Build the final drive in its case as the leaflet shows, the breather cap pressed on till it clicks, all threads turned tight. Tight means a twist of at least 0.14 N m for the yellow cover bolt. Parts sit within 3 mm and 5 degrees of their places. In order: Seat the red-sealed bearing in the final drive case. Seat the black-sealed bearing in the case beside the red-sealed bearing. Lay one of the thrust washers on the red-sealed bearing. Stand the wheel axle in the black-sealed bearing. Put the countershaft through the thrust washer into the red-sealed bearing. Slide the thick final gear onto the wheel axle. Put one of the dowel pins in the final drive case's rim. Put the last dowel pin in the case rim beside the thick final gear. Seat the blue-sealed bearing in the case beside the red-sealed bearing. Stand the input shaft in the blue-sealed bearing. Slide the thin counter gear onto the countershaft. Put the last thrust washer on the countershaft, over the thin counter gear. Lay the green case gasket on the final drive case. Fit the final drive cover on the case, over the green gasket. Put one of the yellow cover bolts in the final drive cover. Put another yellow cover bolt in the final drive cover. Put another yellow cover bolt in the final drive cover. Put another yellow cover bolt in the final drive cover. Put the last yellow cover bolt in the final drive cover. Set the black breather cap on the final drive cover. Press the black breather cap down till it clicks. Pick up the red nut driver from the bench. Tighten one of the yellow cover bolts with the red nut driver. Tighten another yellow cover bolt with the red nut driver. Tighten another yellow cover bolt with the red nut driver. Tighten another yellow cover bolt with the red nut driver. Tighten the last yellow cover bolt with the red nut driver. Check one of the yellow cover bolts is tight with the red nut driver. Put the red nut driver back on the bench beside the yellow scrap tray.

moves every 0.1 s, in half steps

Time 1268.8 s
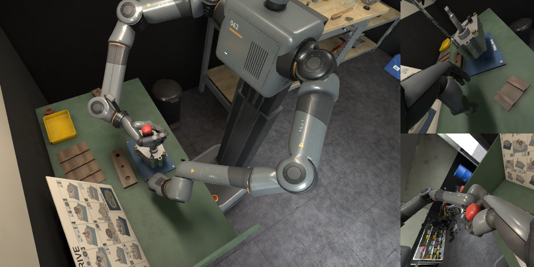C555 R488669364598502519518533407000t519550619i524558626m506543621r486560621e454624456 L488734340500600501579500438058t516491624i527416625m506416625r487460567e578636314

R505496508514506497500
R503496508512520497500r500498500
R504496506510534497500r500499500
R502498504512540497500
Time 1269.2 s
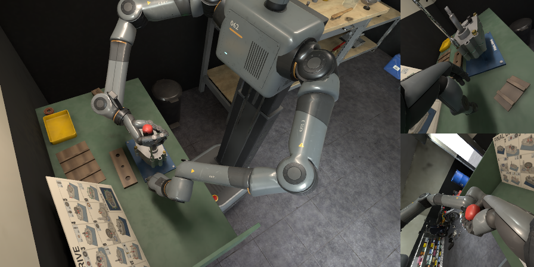C555 R488669364600501508507533406000t518550619i524557626m506544622r486562621e454624462 L488734340500600501579500438058t516491624i527416625m506416625r487460567e578636314

R500498500512542497500
R498498496510542497500r500497499
R500500498512538497500t500503499r500497499
R502498502514526499500
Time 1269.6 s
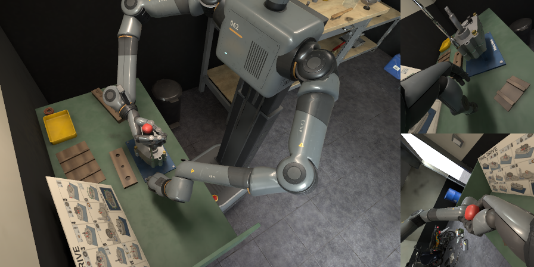C555 R487669361598500481482533407000t519551619i524559627m506545622r486563621e455626474 L488734340500600501579500438058t516491624i527416625m506416625r487460567e578636314

Rr500498499
hold
Rr500499500
hold
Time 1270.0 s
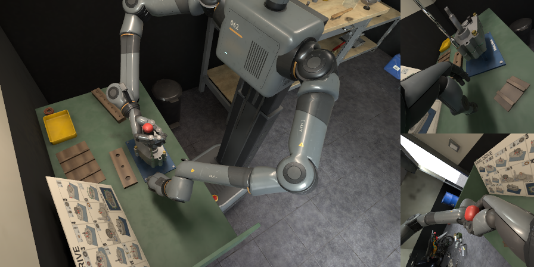C555 R487669361597501476478534409000t519550619i524558626m506545622r486564620e456626476 L488734340500600501579500438058t516491624i527416625m506416625r487460567e578636314

R502498504510502497500
hold
R504500504
hold
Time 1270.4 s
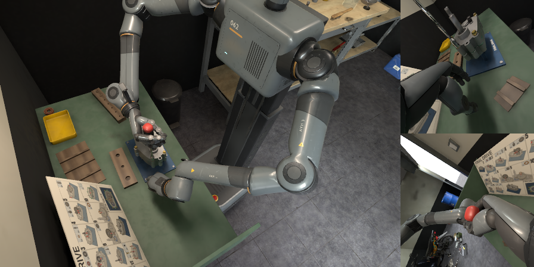C555 R487669361597500477478534409000t519550619i524558626m506545622r486564621e456626476 L488734340500600501579500438058t516491624i527416625m506416625r487460567e578636314

hold
hold
hold
hold
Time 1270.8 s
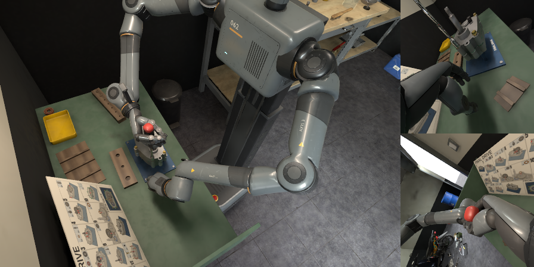C555 R488669361597500477478535409000t519550619i524558626m506545622r486565621e456626475 L488734340500600501579500438058t516491624i527416625m506416625r487460567e578636314

hold
R500498500508518499500
R498498494508534499500
R498498494508538497500
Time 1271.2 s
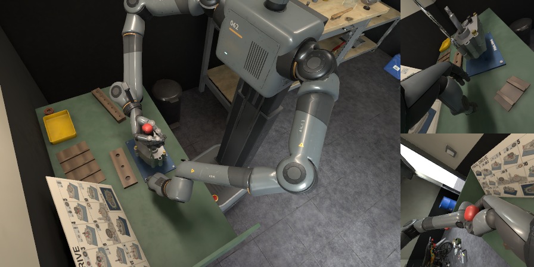C555 R487669359594500466468534412000t519550619i524558626m506545622r486564621e457628480 L488734340500600501579500438058t516491624i527416625m506416625r487460567e578636314

R500498494506540496500
R500498494506540496500
R500498496508536495500
R500498498508524495500
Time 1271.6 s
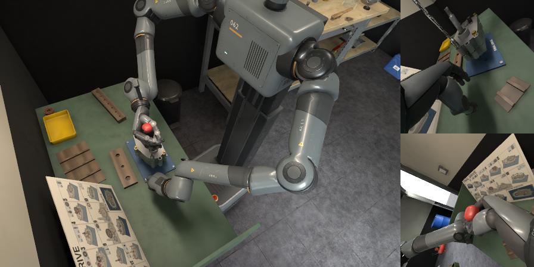C555 R485669357582501442446535424000t519551619i524558626m506545622r486564621e464637489 L488734341500600501579500438058t516491624i527416625m506416625r487460567e578636314

hold
hold
hold
hold
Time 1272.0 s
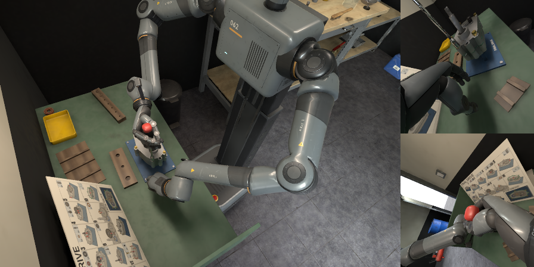C555 R485669356579501439443535426000t519550619i524557626m506545622r486564621e465639490 L488734341500600500579500438058t516491624i527416625m506416625r487460567e578636314

hold
hold
hold
R504498502504502494500
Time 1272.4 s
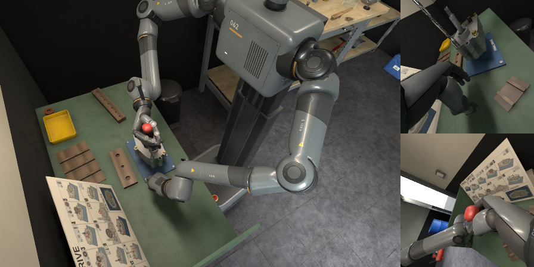C555 R485669356579501439443535426000t519551619i524558626m506545622r486564621e465639490 L488734341500600500579500438058t516491624i527416625m506416625r487460567e578636314

hold
hold
hold
R504498498506518494500
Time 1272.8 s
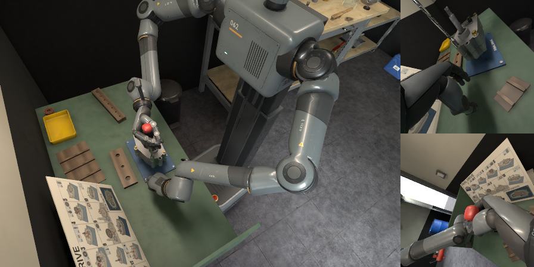C555 R485669356579500439443534426000t519550619i524558626m506545622r486564621e465640490 L488734340500600500579500438058t516491624i527416625m506416625r487460567e578636314

R502498494506534494500
R500498496506538494500
R498496498504540494500
R496496498505540492500
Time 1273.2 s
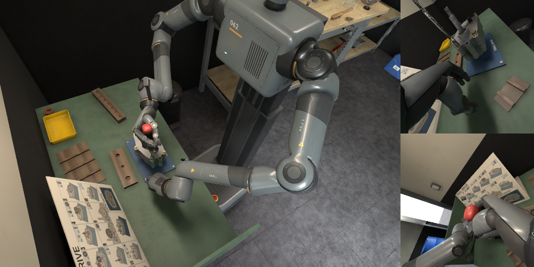C555 R483669354562500422426534442000t519551619i524558626m506545622r486564621e481657494 L488734341500600501579500438058t516491624i527416625m506416625r487460567e578636314

R494496498505538492500
R498498500505526492500
hold
hold
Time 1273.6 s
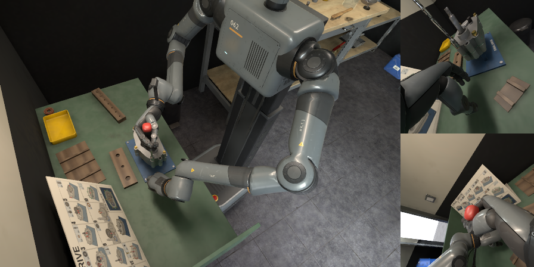C555 R481669353548501412417534455000t519551619i524558626m506545622r486564621e495667494 L488734341500600500579500438058t516491624i527416625m506416625r487460567e578636314

hold
hold
hold
hold
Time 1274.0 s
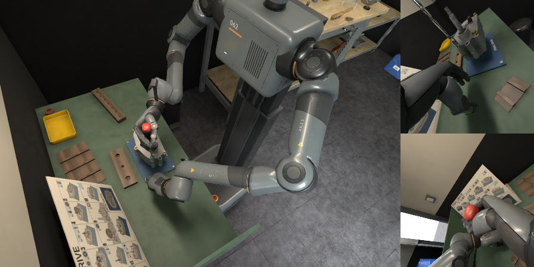C555 R481670353548500412417534455000t519551619i524558626m506545622r486564621e495667494 L488734341500600500579500438058t516491624i527416625m506416625r487460567e578636314

R506496502
Rr500498499
hold
hold
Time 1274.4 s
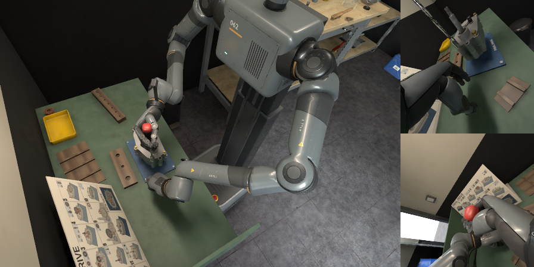C555 R481669353548500412417534455000t519550619i524558626m506545622r486563620e495667494 L488734341500600500579500438058t516491624i527416625m506416625r487460567e578636314

Rr500499500
hold
R504498502507504492500
R500498500505516492500e527516494
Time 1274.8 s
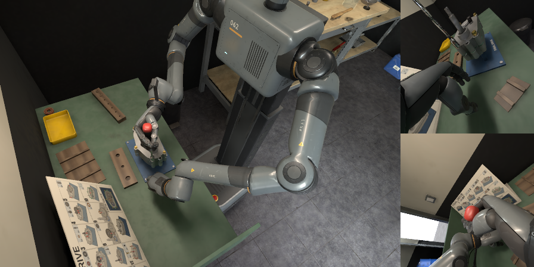C555 R481669353548500412417534455000t519550619i524557626m506545622r486563620e495667494 L488734341500600500579500438058t516491624i527416625m506416625r487460567e578636314

R498498498505530492500
R496498498505536492500
R496496498503538492500
R496498500503540492500r500499500
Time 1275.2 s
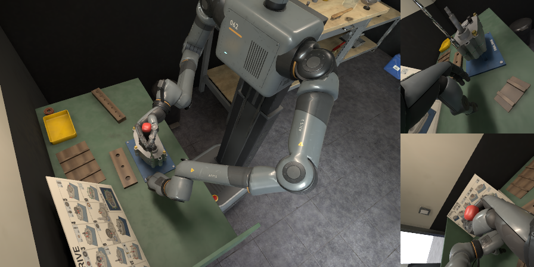C555 R479669352527500404409534475000t519551619i524558626m506545622r486564620e515676488 L488734341500600500579500438058t516491624i527416625m506416625r487460567e578636314

R494498500503540492500
R496498500503528492500
R500498500503514492500
hold
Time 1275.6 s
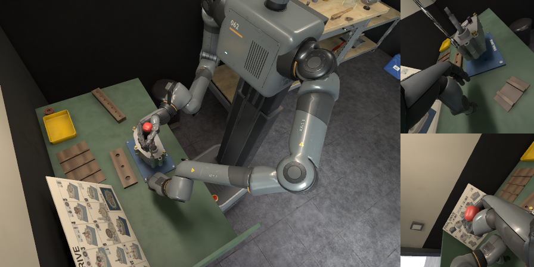C555 R477669352509501400406534492000t519550619i524558626m506545622r486564621e532679480 L488734341500600500579500438058t516491624i527416625m506416625r487460567e578636314

hold
hold
R506498500501502492500
hold
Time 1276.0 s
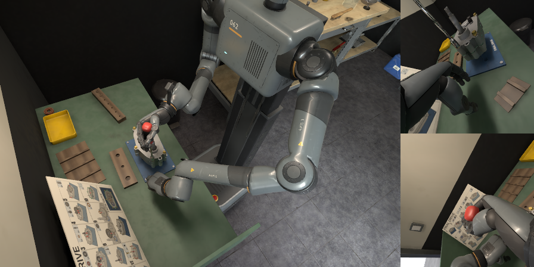C555 R477669352508501400406535493000t519551619i524558626m506545622r486564621e532679480 L488734341500600500579500438058t516491624i527416625m506416625r487460567e578636314

R504498500
hold
hold
hold
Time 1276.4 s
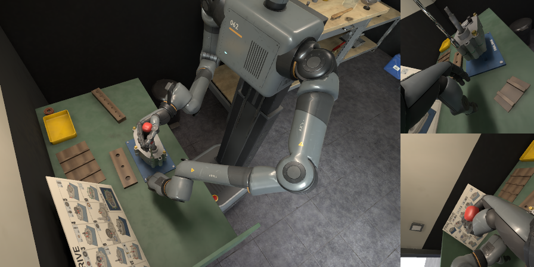C555 R477669352508500400407535492000t519550619i524558626m506545622r486564621e532679480 L488734341500600500579500438058t516491624i527416625m506416625r487460567e578636314

hold
hold
hold
Re479500506
